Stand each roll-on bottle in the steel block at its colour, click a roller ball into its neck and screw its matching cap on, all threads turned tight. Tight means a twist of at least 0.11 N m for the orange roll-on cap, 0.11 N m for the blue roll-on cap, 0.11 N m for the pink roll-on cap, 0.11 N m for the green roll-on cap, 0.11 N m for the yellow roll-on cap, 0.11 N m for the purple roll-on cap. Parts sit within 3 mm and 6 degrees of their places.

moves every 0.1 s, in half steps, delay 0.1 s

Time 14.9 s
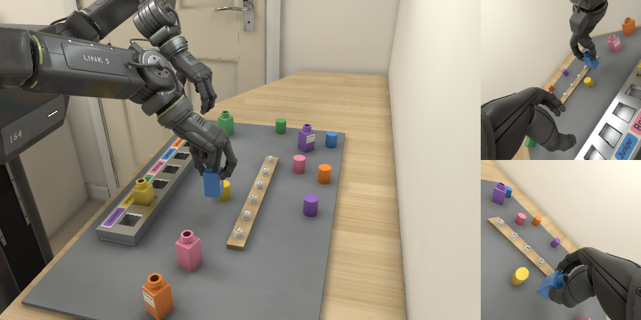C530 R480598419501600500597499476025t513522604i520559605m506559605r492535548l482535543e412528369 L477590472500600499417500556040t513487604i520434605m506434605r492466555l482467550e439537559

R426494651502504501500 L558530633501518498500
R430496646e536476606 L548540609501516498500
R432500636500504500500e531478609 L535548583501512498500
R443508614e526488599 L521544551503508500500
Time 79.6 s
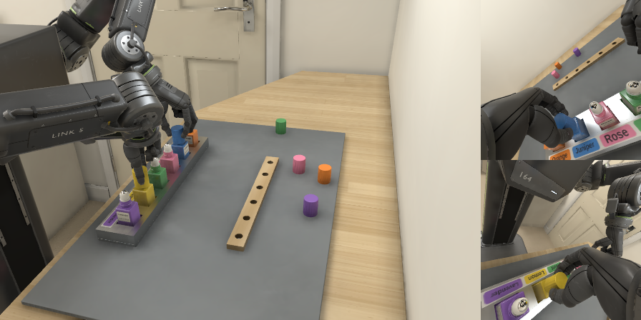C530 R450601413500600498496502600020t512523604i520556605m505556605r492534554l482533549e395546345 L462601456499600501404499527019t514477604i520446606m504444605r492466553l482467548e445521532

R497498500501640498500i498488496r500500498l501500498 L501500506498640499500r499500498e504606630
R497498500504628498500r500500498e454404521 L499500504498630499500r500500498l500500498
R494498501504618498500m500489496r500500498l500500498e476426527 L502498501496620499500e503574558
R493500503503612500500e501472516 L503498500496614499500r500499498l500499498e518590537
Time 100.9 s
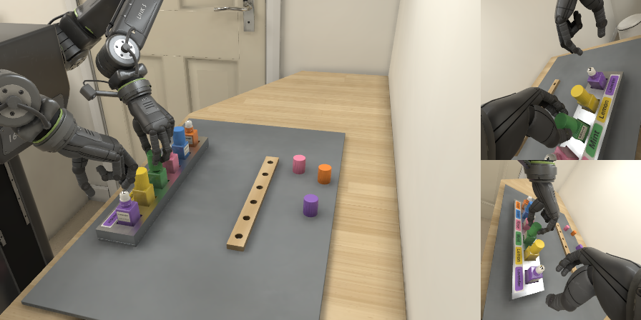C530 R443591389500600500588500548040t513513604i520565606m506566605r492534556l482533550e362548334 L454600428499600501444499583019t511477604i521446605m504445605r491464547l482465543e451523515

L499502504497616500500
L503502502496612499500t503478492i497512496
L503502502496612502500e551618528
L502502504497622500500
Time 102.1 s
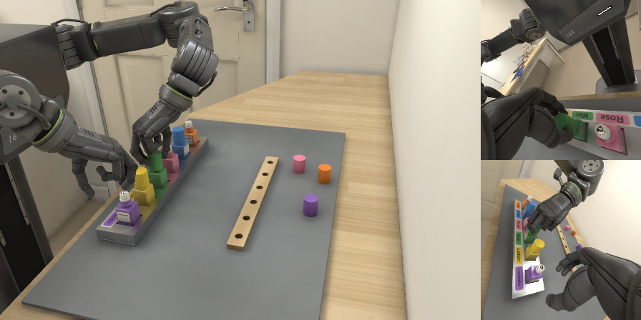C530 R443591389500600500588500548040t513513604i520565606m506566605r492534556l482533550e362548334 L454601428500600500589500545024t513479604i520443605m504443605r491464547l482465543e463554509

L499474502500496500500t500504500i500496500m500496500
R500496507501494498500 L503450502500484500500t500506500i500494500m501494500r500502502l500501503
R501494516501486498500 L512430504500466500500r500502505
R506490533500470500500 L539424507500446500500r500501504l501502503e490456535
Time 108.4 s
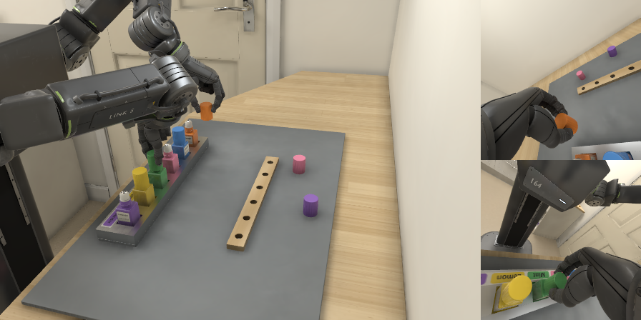C530 R455601428500600501447500585019t512523604i520555605m505555605r491535547l482535543e415552360 L474591468502600499402501482019t513477604i519446605m505445605r492466548l482466544e439515533

L456508521e490488500
L478510511
hold
hold
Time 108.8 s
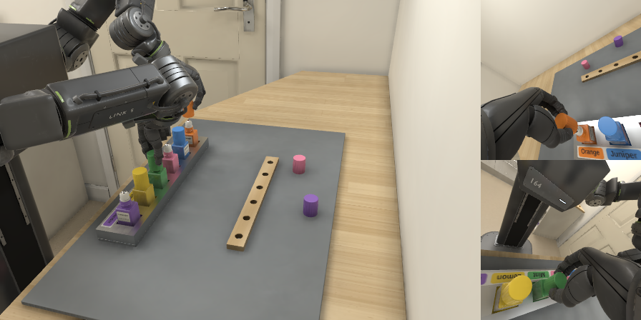C530 R455601428500600501447500585019t512523604i520555605m505555605r491535547l482535543e416552360 L467592471500600500403500476019t513477604i519446605m505445605r492466548l482466544e438513533

hold
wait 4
L498498499
L501500498
hold
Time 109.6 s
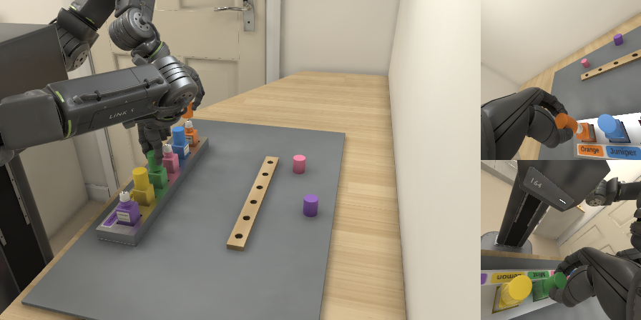C530 R455601428500600500447500585019t512523604i520555605m505555605r491535547l482535543e415552360 L467592471500600500403500476019t513477604i519446605m505445605r492466548l482466544e438513533

hold
L497498500
hold
hold
R498500499499546502500 L497508500
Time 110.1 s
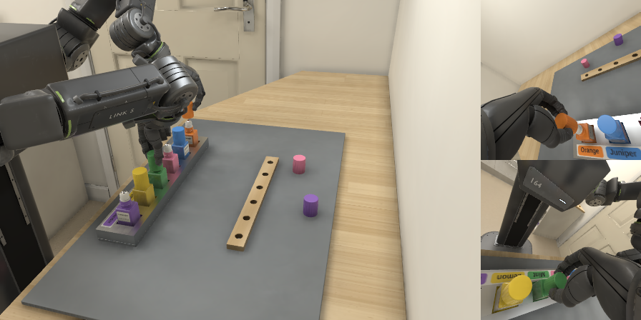C530 R455601428500600500447500585019t512523604i520555605m505555605r491535547l482535543e415552360 L467592471500600500403500476019t513477604i519446605m505445605r492466548l482466544e438513533

R498500499499592502500e449474455 L498520499
R497500498500628500500 L497532498
R497500498501638498500e423430456 L497540498
R497500498501636498500 L497536500
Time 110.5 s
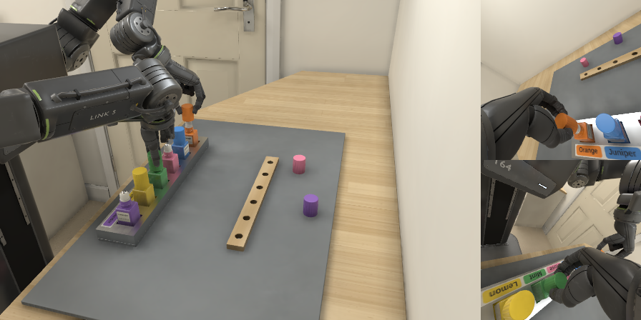C530 R455601428500600499494501600019t512523604i520555605m505555605r491535547l482535543e406545352 L467596471500600500403500476019t513477604i519446605m505445605r492466548l482466544e440515531

R498500499503630500500 L499528502
R497500500503618500500e455352561 L499516502498518499500
R496500499503606500500e467354586 L499508502498548499500
R493500500500598500500e482402571 L499502502498574499500e494538581
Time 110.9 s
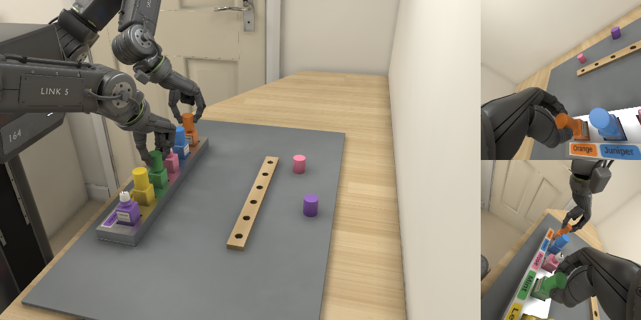C530 R455601428500600499563501578019t512523604i520555605m505555605r491535547l482535543e398523359 L467600471500600500402500481019t513478604i519446605m505445605r492466548l482466544e442517533

R494500501500604500500e508474530 L497502500500596500500e500578619
R497500500501620498500 L497502498500616500500e500626644
R501500498501634496500 L498502499500632500500e490652647
R503500500499642494500t505523491m499489496r500501500 L498502503498640499500
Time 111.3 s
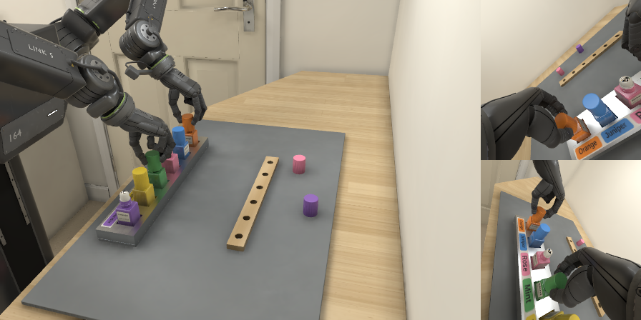C530 R454601428498600500596502527019t511523604i520555605m505555605r491535547l482535543e400519366 L466600470499600501407499537019t513477604i519446605m505445605r492465548l482466544e442533553

R499498502498644496500 L500502507498642499500e476596580
R497498500498644499500e556476627 L499502504497642498500e491576545
R496498499498620499500t502513496i499493498m500494498 L500500500496640499500
R497498500498576499500t499501500i500499500m501500500 L500500500494642501500
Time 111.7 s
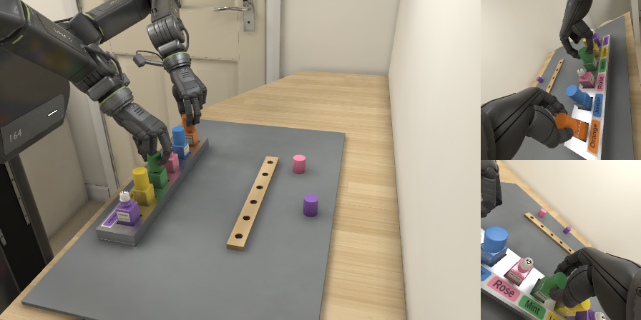C530 R454601428500600501585501448019t512523604i520555605m505555605r491536547l482535543e409514384 L466601471500600502463498593019t513477604i519445605m505445605r492465548l482466544e439547563

R496500502498514499500t499499500i500501500m500501500 L500500500496644502500
R497500498500446500500t500499500i500502500m500502500 L498500496496646502500
R497500498499400502500t500499500i500502500m500502500e465510417 L496500495496642502500e565516421
R497498498500382500500t500498500i500502500m500503500 L496502495498634503500t500478493r500499499l500499499e563500410
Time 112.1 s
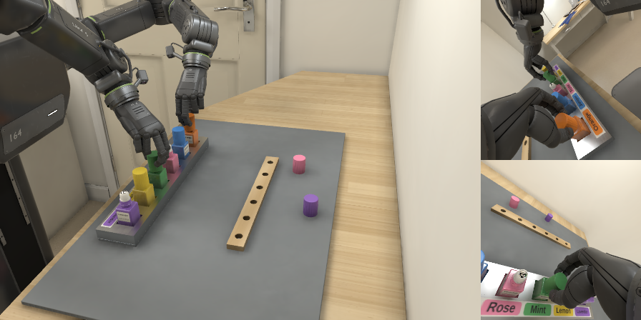C530 R454601428500600500583500445024t511520604i520557605m505557605r491536547l482535543e408515381 L467601472501600501543499590019t514477604i519445605m505446605r492465548l482466544e448552555

R498498499500378500500t500495500i500505500m500505500r500498502l500499501 L496502495499622502500t499482495i499509498m500509497e550462403
R497498500500374500500t501496500r500499503l500498504 L498500499500586503500t500493499i500504500m500504499e531452424
R496500499502366501500r500499506l500499503e458554395 L498498499502542501500t501500500i500499500m500499500r500501501l500501501
R497500498502368501500r500499505l501498503 L499500502502484501500t500501500
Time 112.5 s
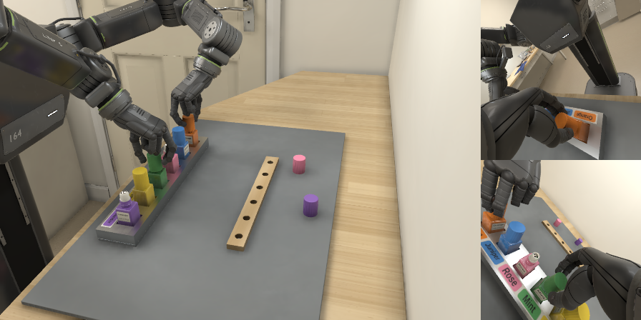C530 R454601428499600499599501513033t512516604i520562606m505562605r491535549l481534545e400519365 L467601471500600500588500548021t514478604i520445606m505445605r492465547l482465543e454547543

R501498498503376500500m500501500r500500503l501498503e482570421 L499500502500438500500t500501500i500498500m500498500
R504496501503382495500r500500502 L499500502500404500500t499502500i500498500m500498500
R505494503505382496500r500500502 L499498502500388500500t500505500i500495500m500494500
R502496501504378498500l500501501 L497498500500378500500t499504500i500495500m500493500r500501502l501501503
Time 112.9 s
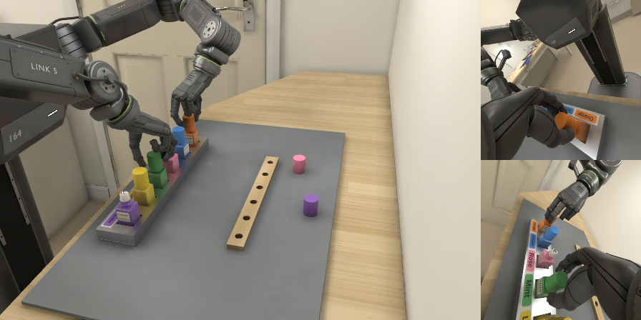C530 R454601428499600498566502575034t512516604i520562606m505563605r492534554l482532548e399533353 L467601471500600501566500575026t514481604i520442605m505442605r492466548l481466544e448546552

R500498500504368501500 L497498500498370499500m500496500r500500505
R497498500504362501500e568594518 L497498500497364500500t499501500r500500504e444488556
R496498502504362501500l500500501 L496496499496366499500r500501503l500500501e456490542
R498498503504366501500t500501500i500498500m500499500e576538563 L494496498497370500500r500500502l500500501e478498521
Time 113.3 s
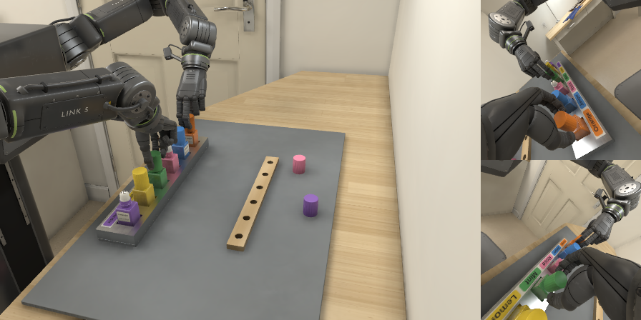C530 R455601427500600499498501600034t512516604i520562606m505563605r492534555l482533549e408550353 L467601472500600502497498600034t513484604i520438605m505437605r492466552l482467547e439544562

R498498503503400500500t500505500i500494500m500495500 L495496497498368499500r500500502l500500501
R499500502500442500500 L500496497497362498500l500500501
Rt500504500i500494500m500495500 L501496496498358496500r500500501l500500501
R497500498498496499500t500504500i500494500m500495500 L501494496498356496500r500500501l500500501
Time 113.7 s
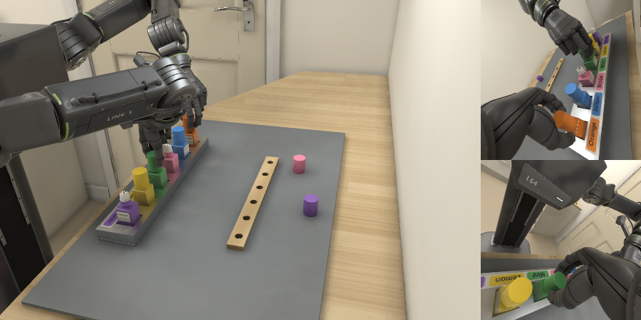C530 R455601428500600500447500585025t512520604i520557606m505558605r492534555l482532550e416552360 L466601472498600501428498570034t513484604i520438605m505437605r492467554l482467548e440540559

Rt500499500i500499500m500495500 L499496494498354496500l500500501e546406364
Rm500495500 L501496496501356496500t500499500i500501500m500501500l500500502e523372331
R498500499500534500500t500501500i500497499m500499500e481490482 L501496498503388495500t500495500i500505500m500505500e499378348
R497500498500580500500t501512497i499492498m500497498r500500499l501501499 L502494501503432495500i500505500e488418399
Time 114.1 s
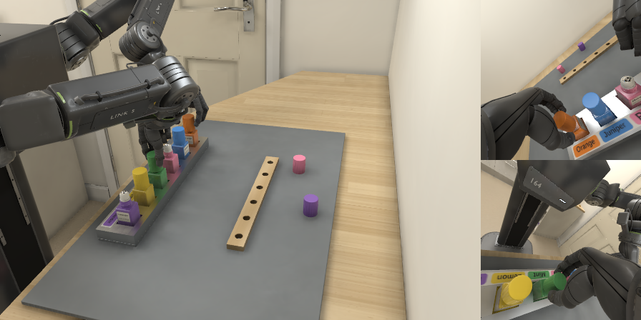C530 R455601428500600500448500585023t512519604i520556606m505554605r492534555l482532550e415552359 L466601471499600499400499496033t513484605i520438605m505438605r492467555l482467550e445523537

R497500498500618500500t502519495i499490497m500494497r500500497l501500498 Lt500495500i500505500m500505500e485454448
R497498500501636498500t503521494i498489497m500492497l501500498 L498498503501492498500t500496500i500505500m500505500e487474476
R497498500501636498500t504522493i498487496m500491496l501500498 Lt500496500i500505500m500505500e492484487
R497498500502630497500t504523493i497486496m500490496r500500498l501500498 Lt500498499i500501499m500501499
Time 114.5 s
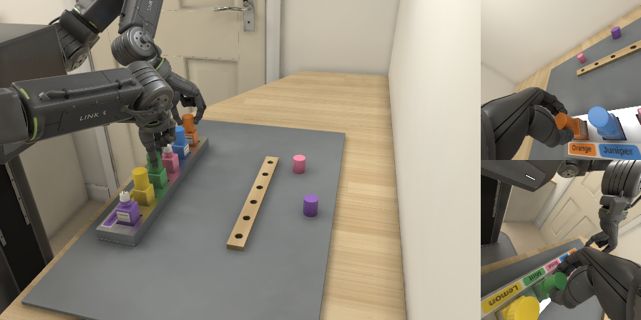C530 R455601427500600498509502600019t511522604i521554606m505554605r492534553l483533548e404543352 L466601471501600500403501476023t513479605i520444606m505444606r492467555l482467550e443517530

R497498500502620497500r500500498l500500498 L500500500500510500500t500488497i499505498m500504498r500499499l501500499
R494498501504608498500t505523492i497486495r500500498l500500498e466366566 L499500502500536500500t501479493i499509497m500508496r500500497l501500498
R493498500503598500500r500500498l500500498e483408559 L499500502500564500500t502476492i498511497m500510496e495534574
R493498503502598501500e504468529 L499500502500588500500m499511496r500500498l501500498e495564609
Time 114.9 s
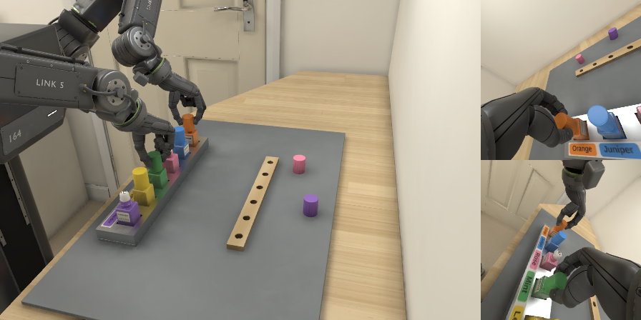C530 R455601427500600499570501571019t511522604i521554606m506554605r492534550l482533545e397523359 L467601471500600500401500487020t513477604i520445605m505444605r492466553l482467549e442518535

R496498502500612500500r500501498l500501499e527500524 L497500500500610500500i498513496r500500498l500500498e496610639
R500500500500630497500 L498500499500626500500r500500498l500500498e491644650
R502498501501642496500 L500500503500638500500r500500498l500500498e479642632
R500498503498644496500e560462617 L500500507498642499500
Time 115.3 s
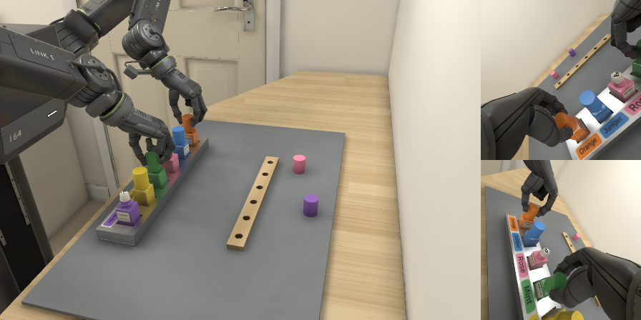C530 R454601427498600500599502514019t512522604i521554606m506554605r492535548l482534544e403521366 L466601470499600501412499548019t513476604i520445605m504444605r492467551l482467546e441538557

R499498502498644496500r500501499l500501499e555462631 L501500506496642499500r500500498l500499498e482580558
R494498501497634498500t504517495i498489497m499492497e539458640 L502498501496640499500
R494498501498594499500t501506499i499496499m500497499l500499500e522468605 L503500500496640499500
R497498500498550499500t500499500i500501500m500501500r500499501l500499501 L501500498494642501500m501511496r499499499l500499499
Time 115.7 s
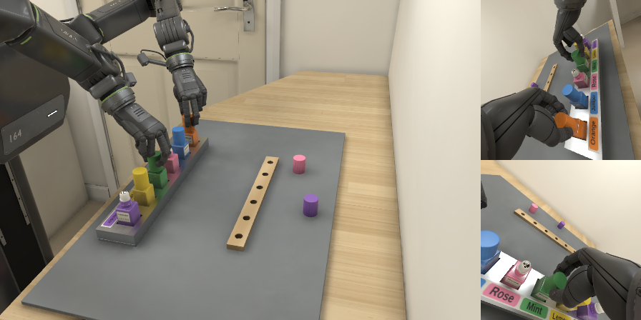C530 R454601428500600501579500439019t512522604i521555606m505554605r492535548l482535543e410514387 L467601472500600502475498597019t514476604i520445605m504444605r492467549l482466544e440548563

Rt500499500i500501500m500501500 L500500497496644502500
Rt500499500i500502500m500502500 L497500493496644502500
Rt501498500i500502500m500502500 L497498493498638503500
Rt501495500i500507500m500506500r500500501l501500501 L496500495498628503500t500478492r500499499l500500499e558486406
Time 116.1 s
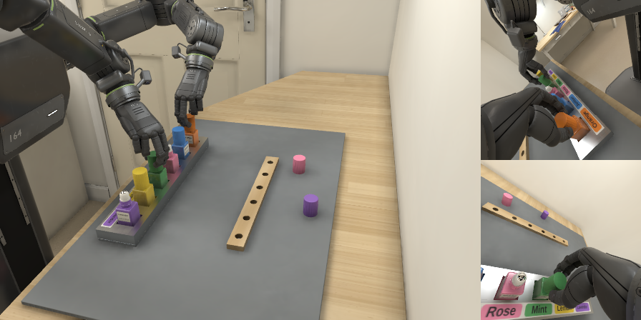C530 R454601428501600500570500429024t511520604i521557606m505556605r492534549l482534544e410513390 L467601472501600501553499585019t514477604i520445605m505444605r491466548l482465544e450553553

Rt501495500m500506500r500499502l500500501 L497498498499602502500t500489497i499506498m500505498e539452413
Rt501497500i499504499r500498503l500501503 Lt501500500i500501500m500501500r500500501l500500501
Rt501500500m500502500r500500504l500500503 Lt500501500i500499500m500499500r500501501l500500501
Lt500501500i500498500m500498500
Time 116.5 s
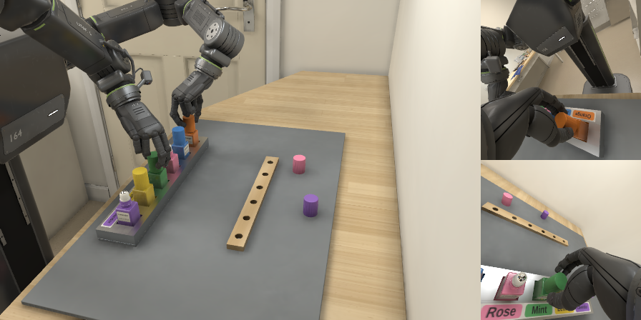C530 R454601428500600500570500429034t512515604i520563605m505562605r492533551l482534546e410513390 L467601471500600500589500546022t515478605i520444605m505444605r492465548l482465544e454547543

R497498500r500501503 Lt499501500i500498500m500497500
Rr500500502l500500501 Lt499502500i500497500m500497500
Rl500500501 Lt499505500i500495500m500495500r500500502l500500501
Rl500500501 Lr500500503l500500502
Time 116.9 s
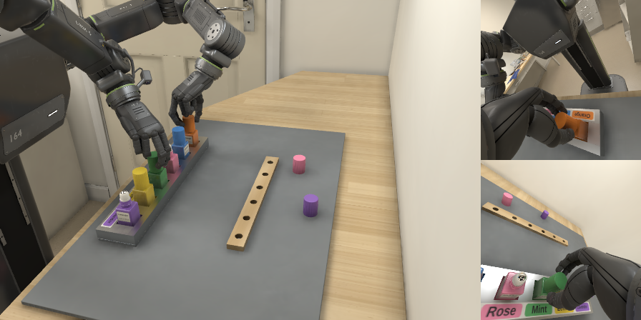C530 R454601428500600500570500429034t513516604i520563605m505562605r492534555l482534548e410513390 L467601471500600500589500545027t514480605i520441605m505440605r492466549l481465544e454547543

Rl501499502 Lt499503500m500498500l501502504
Ll501501503
R498500499500476500500 L498500499500476500500r500500502
R498500499502432501500 L498500499500432500500l500500501e472494547
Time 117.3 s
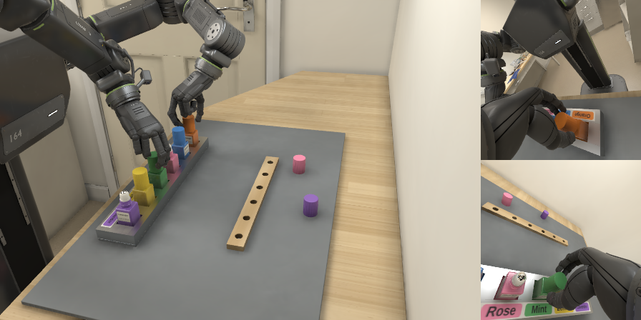C530 R454601428500600500571500429034t513516604i520563605m505562605r492534555l483533550e410513389 L467601471500600500589500545034t513484605i520437605m505437605r492466552l482467548e454547543

R497500498500390503500 L498500499500390500500r500500502l500500501
R497498498500366500500e453522382 L496498499500366500500r500500502l500500501
R494498498500358500500 L496496499500358500500l500500501e436498585
R496498499501358498500e456564371 L496496499497360500500r500500502
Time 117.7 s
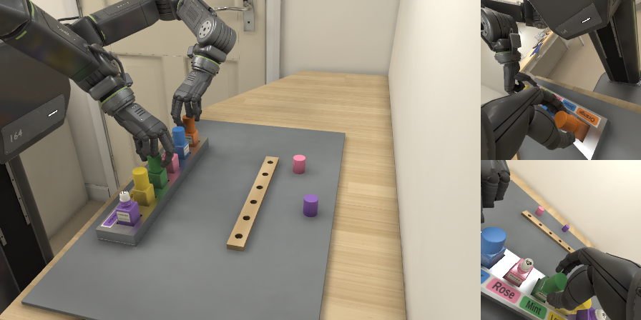C530 R454601428499600500598501482034t513516604i520563605m505563605r492534555l483533550e403516373 L467602471500600501547499588034t513484605i520437605m505437605r492466554l482467549e445545556

R497500498502364501500e465578383 L497496498496366499500r500500501e450490551
R501500496503374500500e476578405 L495496497496376499500e464488531
R502498497504382498500 L495496497497382500500e484500516
R503496500505382496500 L497498498497384500500
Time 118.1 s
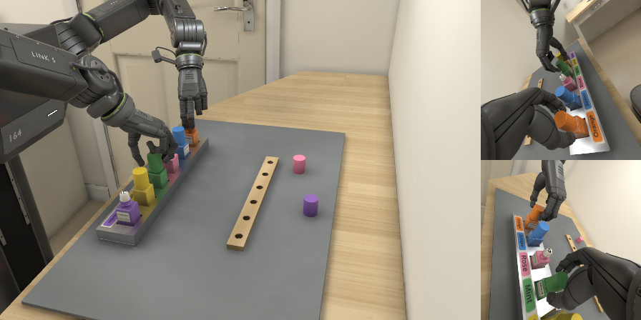C530 R454602428498600498583503555034t513516604i520563605m505563605r492534555l483533550e398528356 L467601472500600501473499596034t513484605i520437605m505437605r492466555l482467549e438544563

R503496502504380498500 L498498499498378499500
R502498501503372500500 L500496497498372496500
R500498500504364501500 L501496496498364496500e547442411
R497498500504358501500 L501496496500358497500e546412374
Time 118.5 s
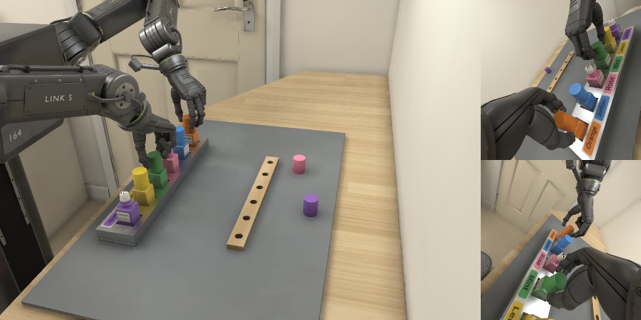C530 R455601428499600498528503596034t513516604i520563605m505563605r492534555l483533550e404546351 L466601471499600501417499556034t513484605i520437605m505437605r492466555l482467549e442539556

R496498502504354501500e578558557 L500496497500356497500e528376337
R496498502504380501500t500505500i500496500m500495500e567528561 L500496500502380497500t500495500i500506500m500505500l501501501e505378343
R498498503503426500500 L500496503503424495500e489410390
Rt500505500i500496500m500495500 L500496503502466497500t500495500i500506500m500505500e485450441
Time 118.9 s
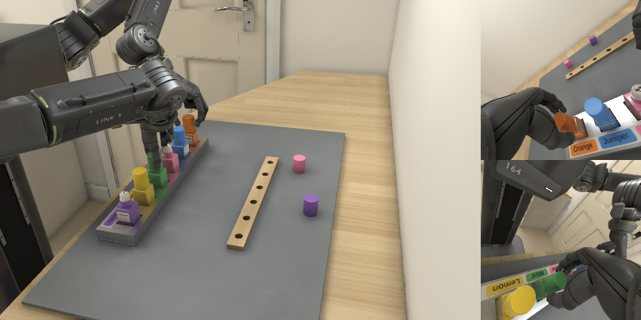C530 R455601428500600500454500589029t513518604i520561605m505560605r492534555l483533550e415553359 L466601471499600499401499485029t513482605i520440606m505440605r492466555l482467550e445521533

Rt500504500i500496500m500495500 Lt500495500i500506500m500505500e487472474
Rt500504500i500496500m500495500 Lt500496500i500506500m500505500
Rt500499500i500496500m500499500 Lt500496499i499503499m500502499
R498498499500526500500i500498500 L498498499500526500500t501487496i498505498m500505498r500500498l500500498
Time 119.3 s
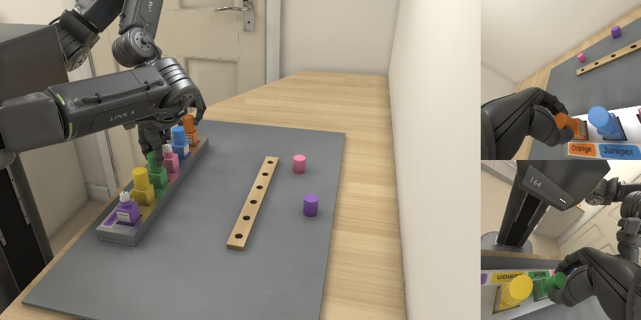C530 R455601428500600500447500585022t513521605i520557605m506556606r492534555l483533550e416553360 L467601471500600500403500476022t513479605i521446606m506444606r492466555l482468550e443517530

R498500499500570500500t500510498i499497499m500495498l500500499e459480461 L497500500500570500500t502478493i498509497m499509496
R497500498500612500500t501520494i499494498m499491496r500500498l500500498 L497500500500612500500t502476491i498512496m499511495r500500497l501500498e494582635
R496500499498634499500t502520494i499493498m499490496 L496498502500634500500i498513496m499512496l501500498e492632665
R497498500501638498500t503520494i499491498m499489496r500500497l501500498 L498498503498638499500t501477492m500511496r500500498e486656656
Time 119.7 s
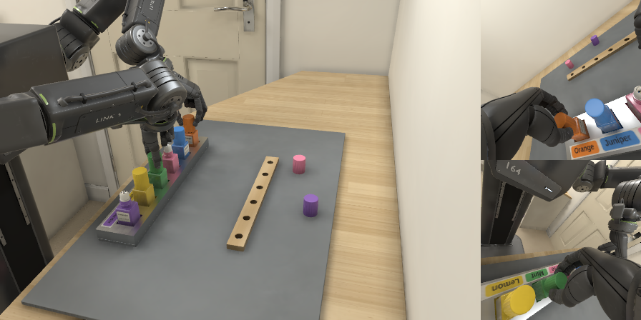C530 R455602427500600499486501599020t512523604i520556605m505556605r492534554l482533549e407547353 L466601471499600500402499517019t514477604i520445605m505444605r492466553l483467548e442527547

R497498500501632498500t503521493i498490497m500487495l501500498 L501500506498632499500r500500498l500500498e475632619
R497498500504624498500t503522492i498489497r500500498 L501500506498624499500r500500498l500500498
R494498498504612498500r500500498l500500498e465368564 L500498503497612498500
R494498498503602500500t503523492r500500498l500500498e483406556 L502498501497602498500r500500498l500500498e497546522
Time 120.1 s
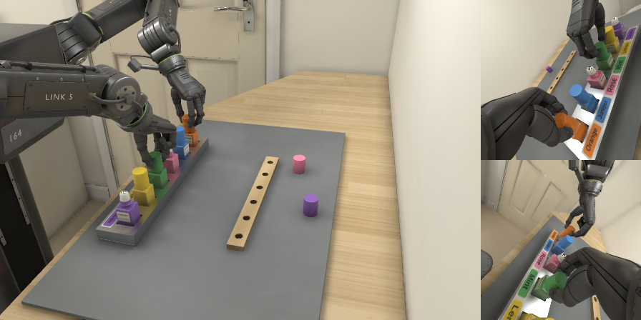C530 R455602428500600498558501581019t513523604i520555605m505554605r492533551l483533547e398527356 L466601471499600502440498580019t514477604i519445605m505444605r492466551l483467546e439545563

R494498498502598501500e503462534 L503498500496598499500
R497500500500610500500r499500498l500500498 L501500498497610500500
R500500500500626497500 L500500497499626502500t500477492r500499499l500499499
R500498500501640496500 L500500497499638502500
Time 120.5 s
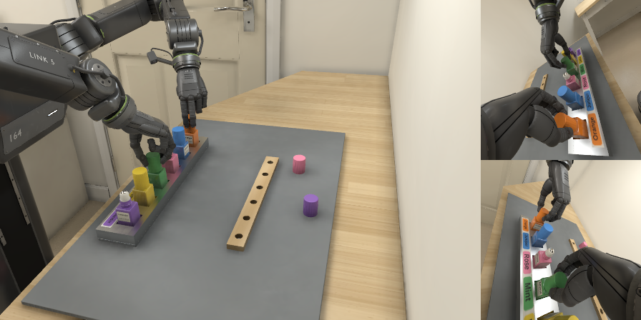C530 R454602428498600499597502526019t513523604i520556605m505555605r492533549l482533544e400521363 L467601471500600501506499600019t514477604i519445605m505444605r492466549l482467544e442551562

R500498500501644496500e559468612 L498498499498644503500e567510422
R499498502500646497500e555464631 L498498496498646503500e568498406
R497498500497638498500t502517494i498492497m500491496r500501499l500501500e544464636 L496498495498640503500t500483494i499510497m500509497r500499499l500499500e559466395
R496498502497600498500t501506499i499497499m500497499r500501500 L495498497499600502500t500494498i500503499m500503499r500500499l500499500e538462417
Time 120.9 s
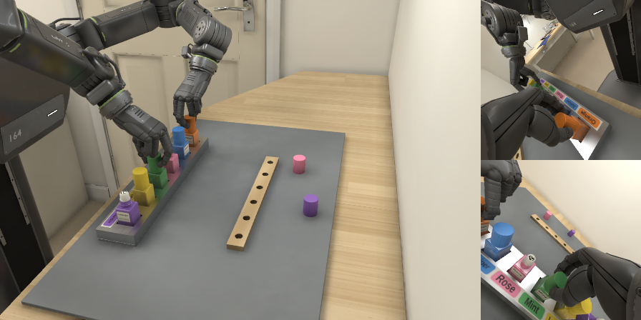C530 R454602428499600501589501455019t513523604i520556605m505555605r492533548l482533544e409515382 L467602471500600500570500571019t513477604i519445605m505444605r492466548l482466543e452551548

R494498501497546500500t500499500i500501500m500501500r500500501l500499500 L497498498500546500500t500501500i500499500m500499500r500501500l500501500
R496498499499474502500t500499500i500502500m500501500r500499500l500499500e490498486 L497498498502472501500t500501500i500498500r500501501l500501500e488482514
R497498498500414500500t500499500i500502500m500502500 L498498499503412500500t500501500i500498500m500498500
R497498498500376500500t500499500i500502500m500502500e456514396 L497498500500374500500t500502500i500498500m500498500e444488583
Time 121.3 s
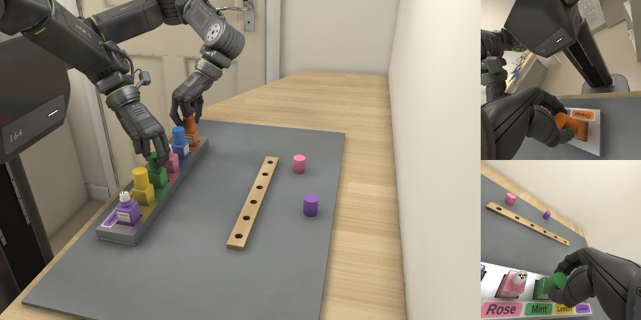C530 R454602428500600500583500445024t513521605i520558605m505557606r492533548l482533544e409514384 L467602471500600500578500563024t514479604i520443606m505442605r492466548l482467543e452547547

R496498499500360500500t500495500i500505501m500506500r500500501l501500501 L497498500500360500500t500505500i499495500m500494500r500500501l500500501e435494589
R496498499500356500500t500495500r500500503e450548375 L496498499498356499500t499505500i500495500m500494500r500500503
R497500498502356501500i500503500r500501505l500501503e455558386 L496498499497358500500m500497500l501501504e442494562
R500500497503366500500t500499500l500500503 L495496497496370499500r500501503
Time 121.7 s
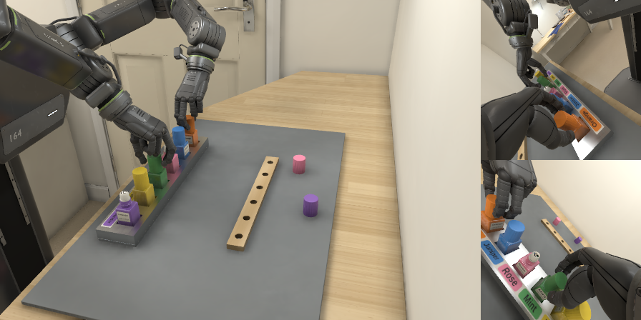C530 R454602428498600499599502512033t512516605i520562606m505562606r492533550l482533545e401520365 L467602472500600502518498598034t513483604i519438606m505437605r492466550l482467544e441544560

R501498498504380498500e482564429 L495496497496382499500r500500502e476502524
R504496501505386496500r500500502l501499502e501606425 L495496497497386500500r500500502l500500501e495504507
R504496501504382498500e520648426 L498496499498380499500l500500501
R501498498503374500500r500500502 L501496498498372499500r500500502l500500501
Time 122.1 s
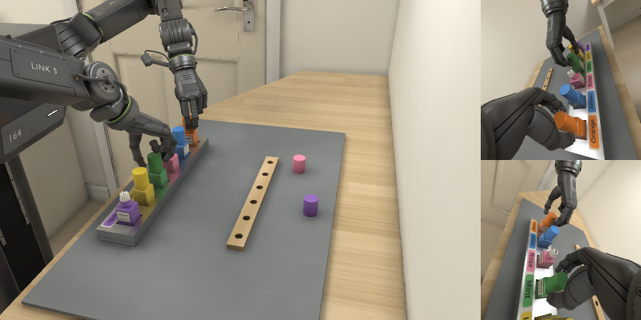C530 R454602428499600498567502574034t512516605i520562605m505563606r492533554l482532548e400535352 L466602472499600501450498587035t513484604i520437606m505437605r492467553l482468548e439544563

R500498497504366501500l500500501 L501496496498364496500l500500501e544450426
R497498500504370501500t500504500i500496500m500496500l500501501 L501496496498360496500l500500501e551424389
R496498502506406499500t500506500i500495500m500494500l500501501 L500496497500356497500l500500501e539388349
Ri500495500m500494500 L500498500502366497500t500497500i500504500m500504500e516372333
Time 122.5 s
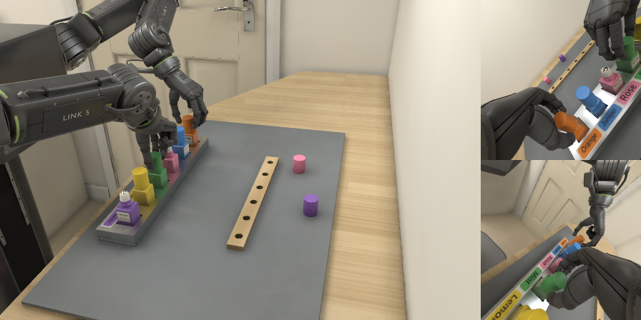C530 R455602428500600499500501600030t512518605i520560605m505561606r492533556l482532549e408552352 L466602471499600499404499527035t513484604i520437606m505437605r492467555l482468549e446533548

R497498500t500505500i500495500m500494500 L499496502502406497500t500495500i500506500m500505500e495396367
Rt500505500i500495500m500494500 Li500506500m501505500
Rt500500499m500499500 Lt500496500i500506500m501505500
Rt501510497i499496498m500495497r500500499 Lt500496500i500506500m500506500
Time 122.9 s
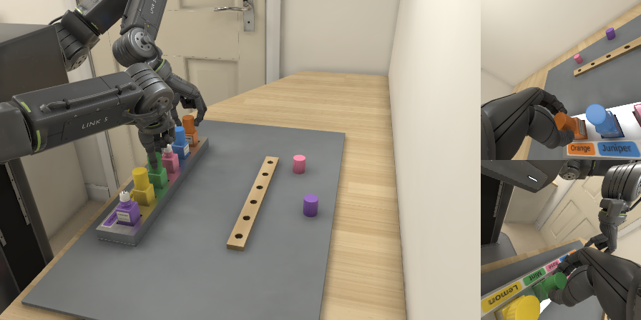C530 R454602427500600500487500599022t512521605i520556606m505555606r492533556l482533550e409553353 L466601471500600499403500477025t513480604i520443606m505442606r492467555l482468549e445520532

Rt502520494i498492498m500491496r500500497l500500498 Lt500499500m500506500
Rt503526491i498490496m499489495 Lt500494499i500503499m500503499
Ri499489496r500500497l501500498 Lt501484495i499507497m500506496r499499498l500499499
Ri499488496m499488495l501501498 Lt502475492i498510496m499509495r500500497l501500498
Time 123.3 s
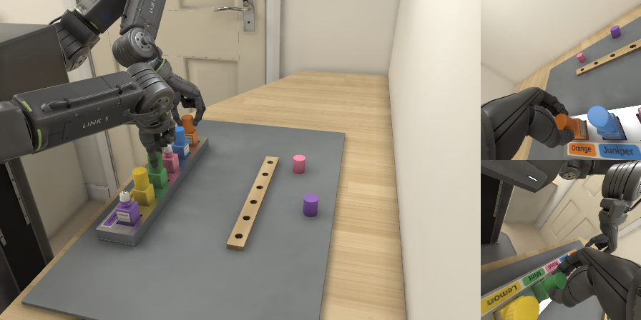C530 R455602428500600500487500599019t513523604i520555605m505555605r492533553l482533548e409553353 L467601471500600500403500477022t513480605i520446606m506445606r492467555l482468549e445520532

Rt502523492r500500498 Li498511496m499510495l501499498
Rr500500498l500500498 Lt502477492i498513496m499512496r500500498l501499498
Lt502477492r500500498l500500498
Rr500500498l500500498 L499498502500524500500r500500498l500500498e493502520
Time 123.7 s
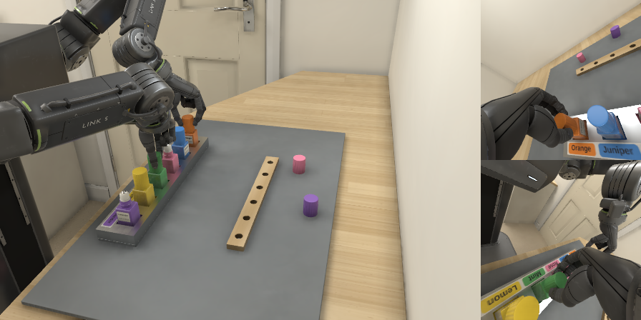C530 R455602428500600500487500599019t513523604i521555605m504554605r492533551l482533546e409553353 L467602471500600500403500477019t513478604i520446605m505445605r492466552l483466547e445520531

L499498502500568500500m500511495r500500498l500500498
L497500500500610500500e485570626
Rm501488495r500501499l500501499 L496500502500634500500r500499498l500499498e485624658
L498500503498642499500e477646652
